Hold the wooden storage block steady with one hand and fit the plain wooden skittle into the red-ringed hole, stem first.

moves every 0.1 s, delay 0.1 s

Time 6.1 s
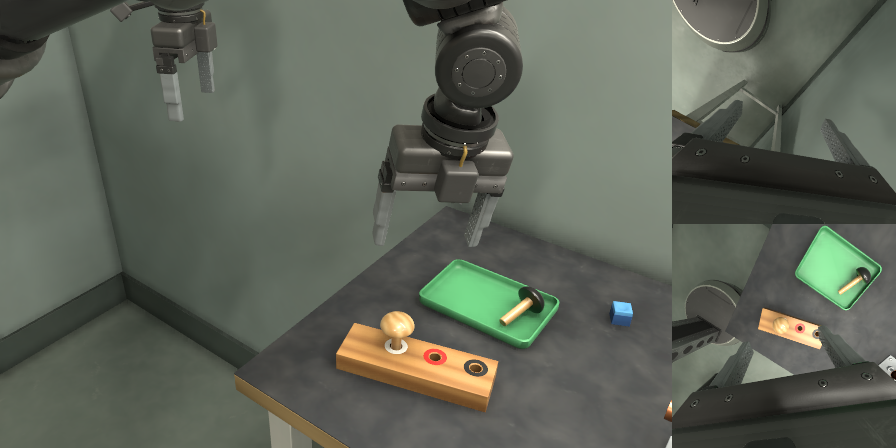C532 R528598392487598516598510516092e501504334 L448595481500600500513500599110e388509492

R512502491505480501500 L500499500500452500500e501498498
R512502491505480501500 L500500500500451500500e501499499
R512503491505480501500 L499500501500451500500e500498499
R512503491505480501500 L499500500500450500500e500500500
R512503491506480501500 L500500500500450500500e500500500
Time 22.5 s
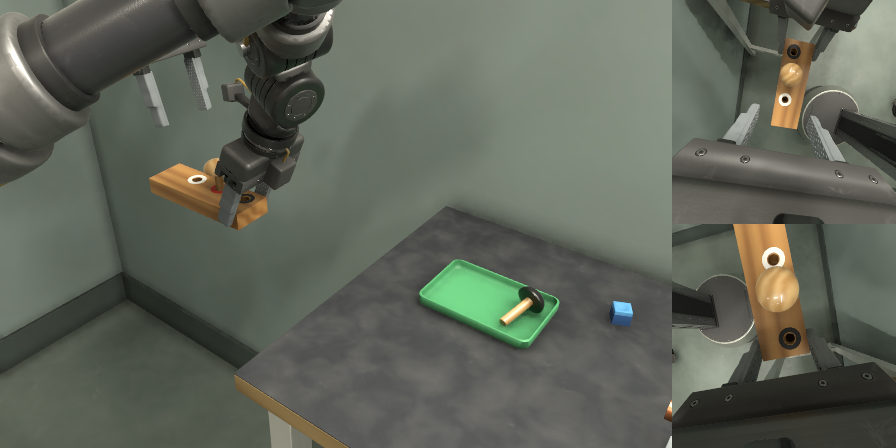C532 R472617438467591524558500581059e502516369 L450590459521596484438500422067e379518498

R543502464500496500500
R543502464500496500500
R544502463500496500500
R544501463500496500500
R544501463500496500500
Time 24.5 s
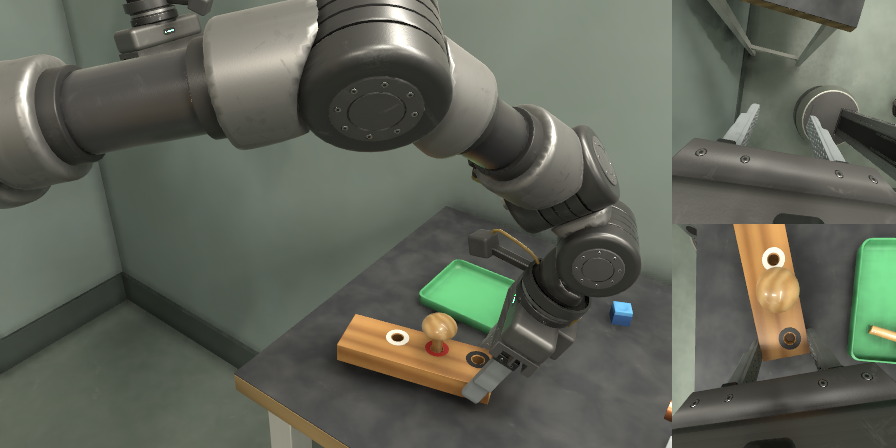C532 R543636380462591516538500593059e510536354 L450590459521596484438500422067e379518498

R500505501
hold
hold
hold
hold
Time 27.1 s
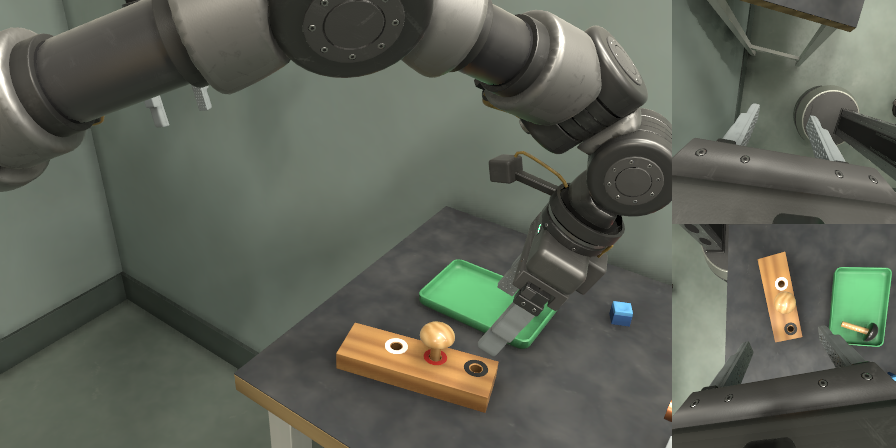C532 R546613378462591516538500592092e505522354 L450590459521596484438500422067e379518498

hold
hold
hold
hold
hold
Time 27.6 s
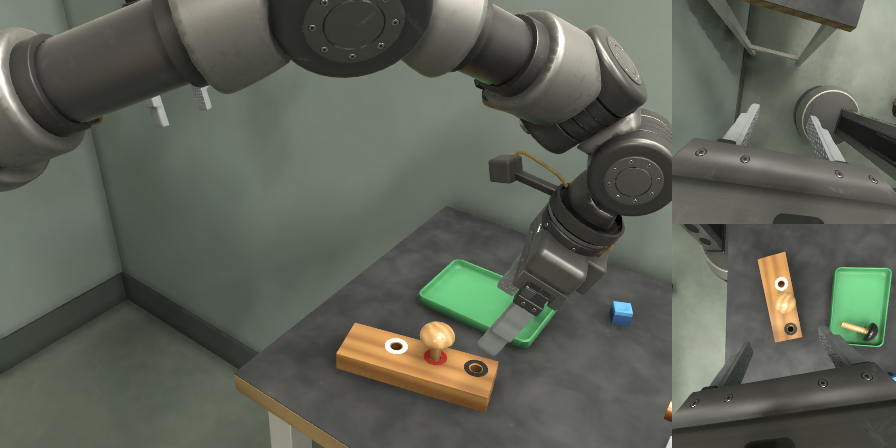C532 R546613378462591516538500592092e505522354 L450590459521596484438500422067e379518498

done
